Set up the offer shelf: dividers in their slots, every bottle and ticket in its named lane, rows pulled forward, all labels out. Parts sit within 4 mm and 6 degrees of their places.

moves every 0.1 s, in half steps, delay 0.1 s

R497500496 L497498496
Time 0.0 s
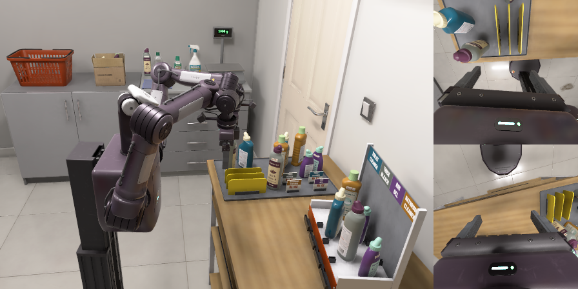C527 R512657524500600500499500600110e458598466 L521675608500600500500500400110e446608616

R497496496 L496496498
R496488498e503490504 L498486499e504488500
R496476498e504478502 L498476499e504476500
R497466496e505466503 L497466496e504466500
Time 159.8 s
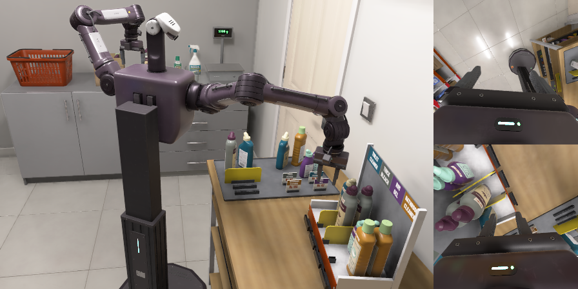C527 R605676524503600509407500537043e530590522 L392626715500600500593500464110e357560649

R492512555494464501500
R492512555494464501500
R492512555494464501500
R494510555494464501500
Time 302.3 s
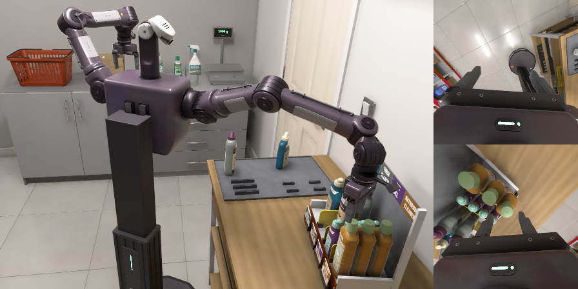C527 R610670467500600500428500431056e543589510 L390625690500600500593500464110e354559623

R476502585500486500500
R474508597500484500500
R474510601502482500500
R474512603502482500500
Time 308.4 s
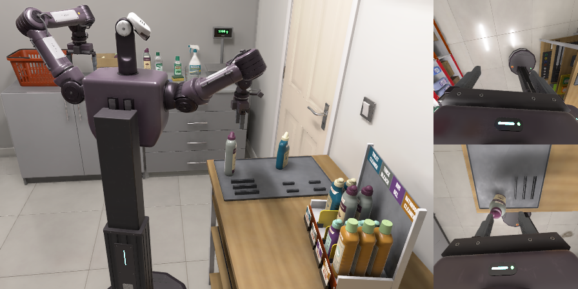C527 R531671631500600500522500402056e532580558 L338625682500600500599500490110e321559608

R460530532500490500500
R469546525
R482556513500496500500
R491556503
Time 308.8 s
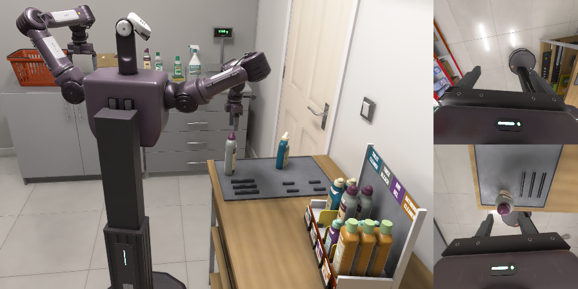C527 R524678637500600500527500404056e538585568 L338625683500600500599500490110e321559608

R498550498
R501538496
R499528496
R498514498
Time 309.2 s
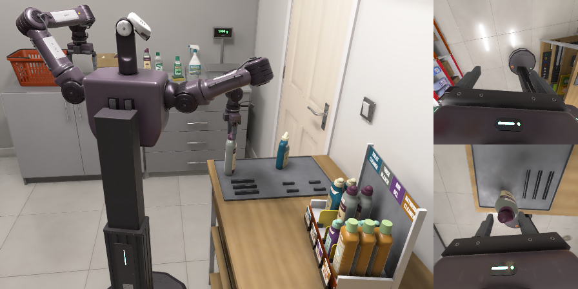C527 R523689638499600500529500404056e542590572 L338625682500600500599500490110e321559608

hold
hold
hold
hold
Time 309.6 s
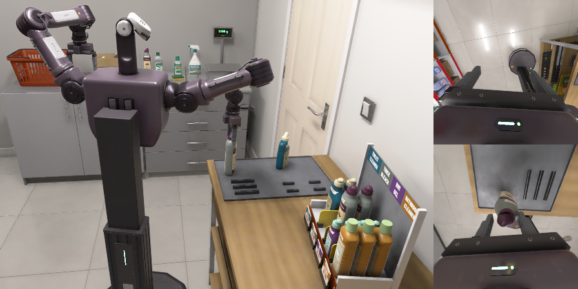C527 R523691638500600500529500404056e542591573 L338625683500600500599500490110e321559608

hold
hold
R499498496
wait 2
R498498498500500500478
hold
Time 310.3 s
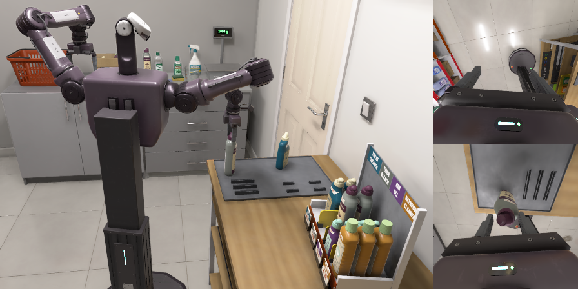C527 R523691637500600500529500404056e542590572 L338625682500600500599500490110e321559608

hold
hold
hold
hold
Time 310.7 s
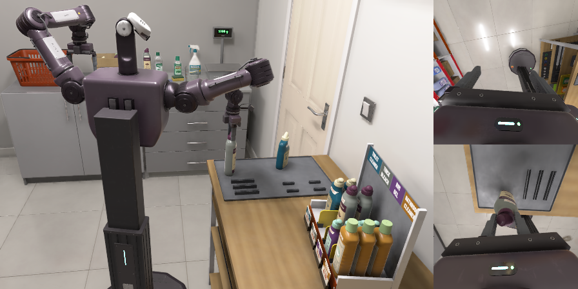C527 R523691638500600500528500404038e542591573 L338625682500600500599500490110e321559608

R498496498
R498484498500500500495
R501470496
R501458494
R504450490500504498500
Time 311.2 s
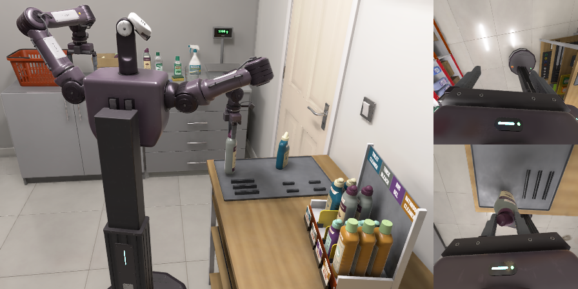C527 R524687637499600499528500404038e541589571 L338625683500600500599500490110e321559608

R514460480500514498500
R528476468502522500500
R542486454500528500500
R552488446500534498500
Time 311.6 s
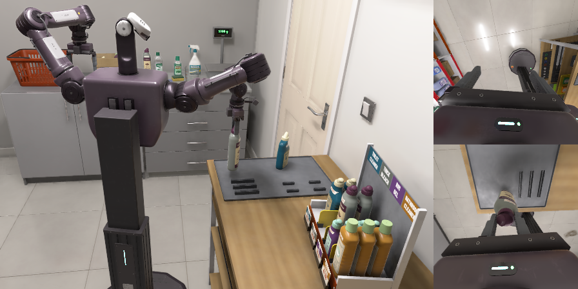C527 R528681633499600500517501401038e537584564 L338625682500600500599500490110e321559608

R554488444500536498500
R552488444498538498500
R550488444498538498500
R550488445500538498500
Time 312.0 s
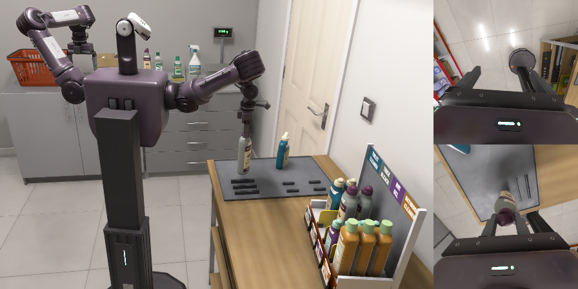C527 R540679621500600500488500401038e530580554 L338625682500600500599500490110e321559608

R550486445500536500500
R552486446500536500500e482502473
R552488446500538498500e489514470
R550490445500538498500e490510476
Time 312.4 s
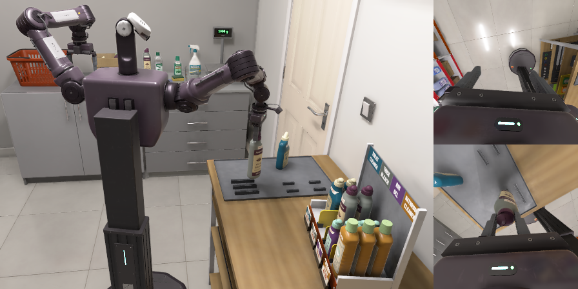C527 R552677609500600500461500408038e524578546 L338625682500600500599500490110e321559608

R548488445500538500500
R548488445498538500500
R547486447498536500500
R545486447500536498500
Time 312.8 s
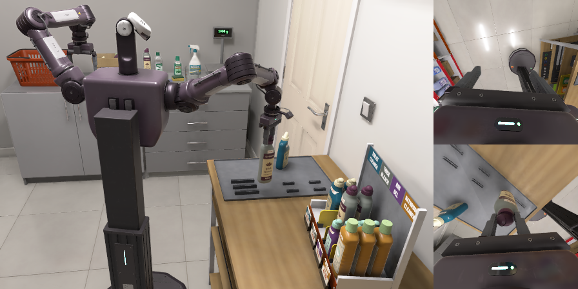C527 R563675598500600500436500423038e522579541 L338625682500600500599500490110e321559609

R546486445500538498500
R546486445500538500500
R546484445500538500500
R543484446500538498500
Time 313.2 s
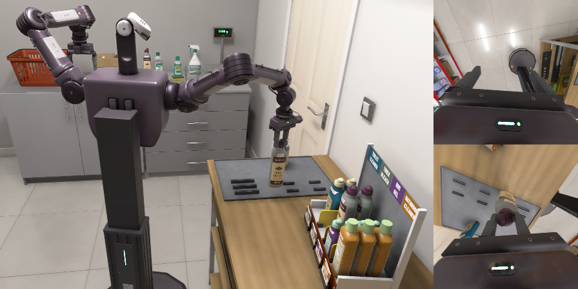C527 R574673586500600500416500445038e520579540 L338625682500600500599500490110e321559609

R540484444500536498500
R538482443500536500500
R536480441498538500500
R532482441498538498500
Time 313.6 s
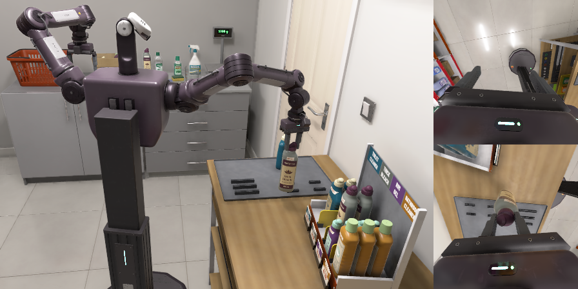C527 R584670574500600500404500471038e520579539 L338625682500600500599500490110e321559609

R528482440500536498500e501496506
R527480436500536500500
R523480433500538500500
R518484432500538500500
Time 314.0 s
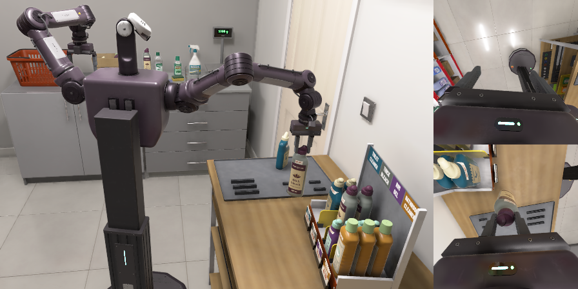C527 R591667561500600500400500499038e520579540 L338625682500600500599500490110e322559609

R514488431498538498500
R510490431498538498500
R506492428500536500500
R502494425500536500500
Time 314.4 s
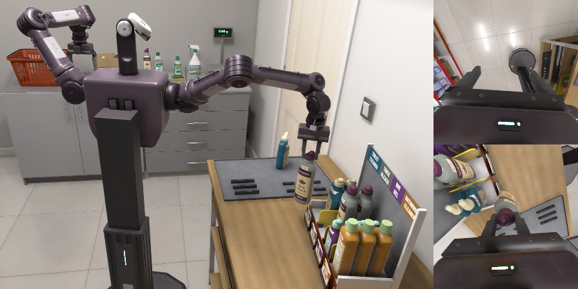C527 R594665546500600500404500529038e520581539 L338625682500600500599500490110e322559609

R498496425500538500500e499504496
R495496424500538500500e499504494
R495494424498538500500e501506496
R496494428498536500500e505502505
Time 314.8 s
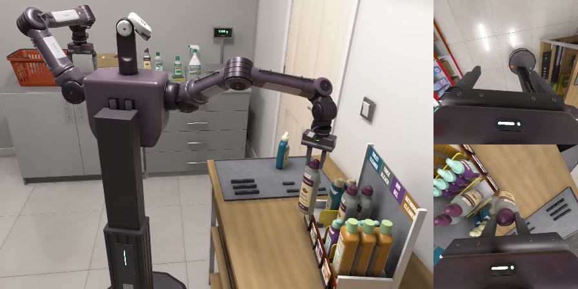C527 R595665529500600500416500555038e520582537 L338625682500600500599500490110e322559609

R503494436500532498500e514504511
R511494447500530498500
R514496466498522500500
R509498481498512500500
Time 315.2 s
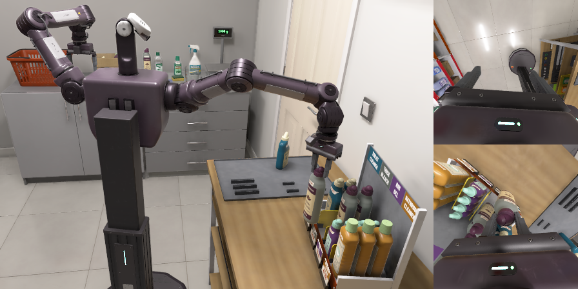C527 R597665516501600500432500573038e522584538 L338625682500600500599500490110e322559609

R503498492500506500500
hold
hold
hold
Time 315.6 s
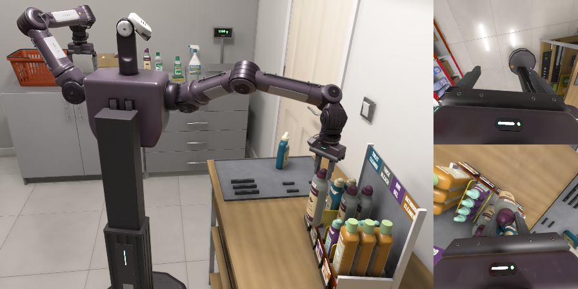C527 R598665515500600500435500576038e525586540 L338625682500600500599500490110e322559609

hold
hold
hold
R496498499
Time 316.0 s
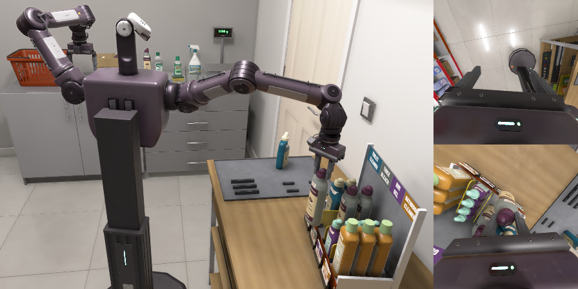C527 R598665515500600500435500576038e525586540 L338625682500600500599500490110e322559609

hold
hold
hold
R501496496500504500500
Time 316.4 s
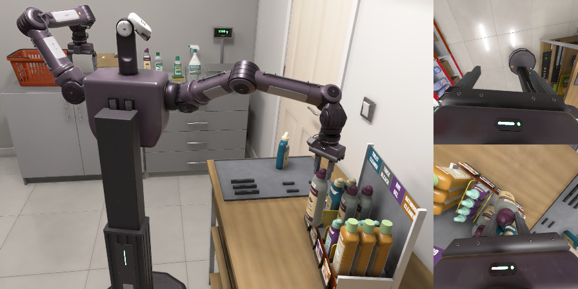C527 R598665515500600500435500576038e525586539 L338625682500600500599500490110e322559609

R508498491500508500500
R520500487500514498500
R533504485500518498500
R539510486500520500500
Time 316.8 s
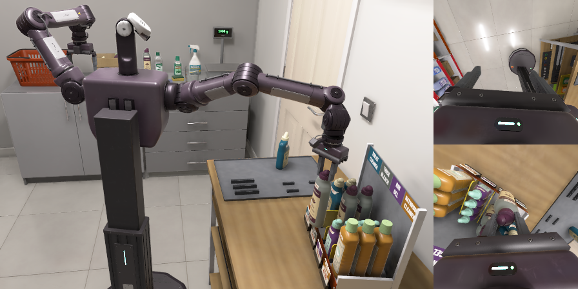C527 R601666513501600500442500581038e528588542 L338625682500600500599500490110e322559609

R540516491498520500500
R534520493498514500500
R525524496500508500500
R512526498
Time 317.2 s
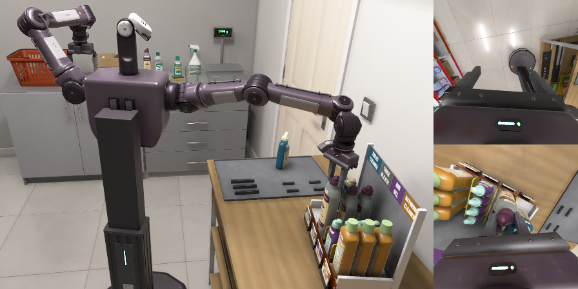C527 R610671512500600500452500588038e538600550 L338625682500600500599500490110e322559609

R504526499
R501522496
R498518498
R496514499
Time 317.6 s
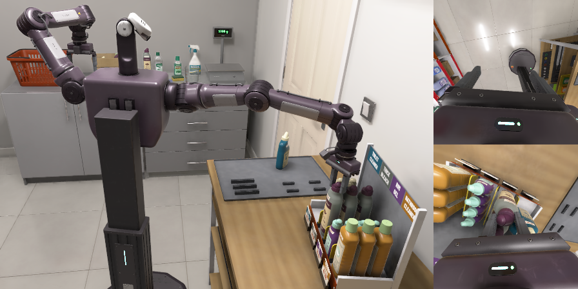C527 R612677511501600500453500588038e540605551 L338625682500600500599500490110e321559609

R496508499
R496502499
hold
hold
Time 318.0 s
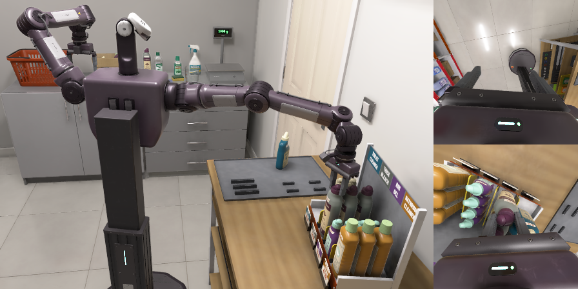C527 R612679512501600500453500588038e540606551 L338625682500600500599500490110e322559609

hold
R498498498
hold
hold
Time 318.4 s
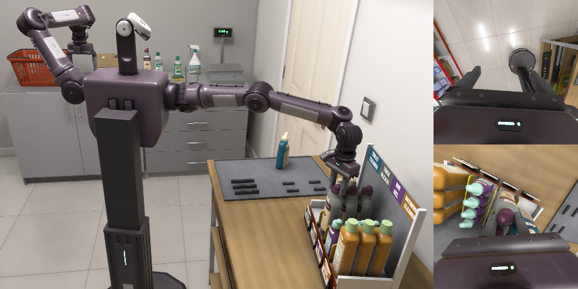C527 R613679512500600500453500588038e541607551 L338625682500600500599500490110e322559609

hold
R496500497500500498523
hold
hold
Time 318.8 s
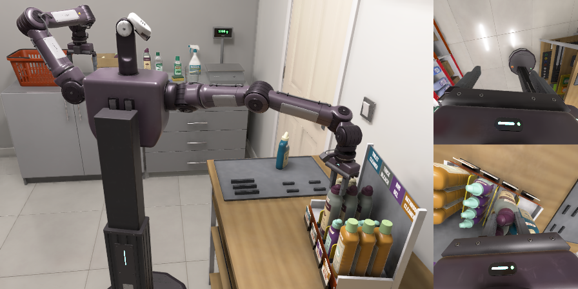C527 R612679512501600500453500588038e540606551 L338625682500600500599500490110e322559609

hold
hold
hold
R496496499
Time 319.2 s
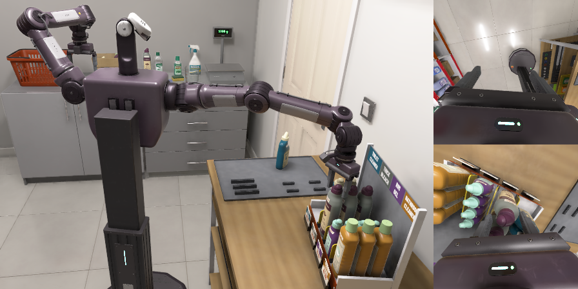C527 R613679512501600500453500588061e540607551 L338625682500600500599500490110e322559609

R494486499
R494476499
R496462499
R496450499
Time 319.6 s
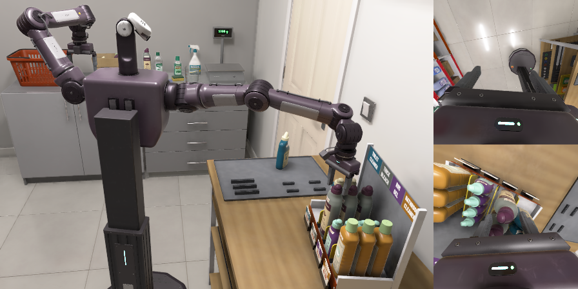C527 R612676512501600500453500588061e540605551 L338625682500600500599500490110e322559609

R495448503500498500500
R496454510500494500500
R494470525500486500500
R491486541502476500500
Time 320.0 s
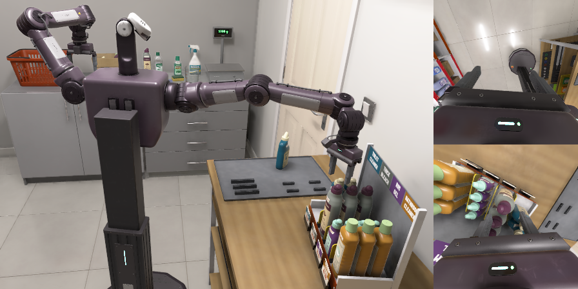C527 R612665514501600500450501586061e540601553 L338625682500600500599500490110e322559609

R489496553502468502500
R490500561500466500500e479456492
R489502567500464500500e474454486
R489502567500462500500e477464490
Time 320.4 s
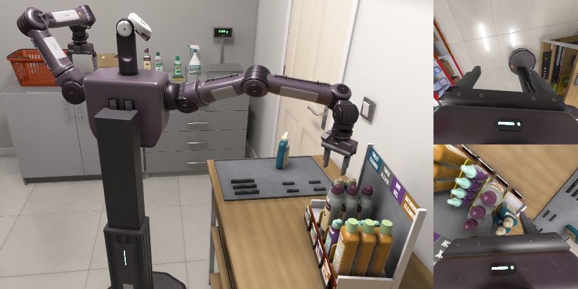C527 R611665526501600500430501572061e537593553 L338625682500600500599500490110e322559609

R489506565500462500500
R489506565502464500500
R489506565502464500500
R489508565502464500500
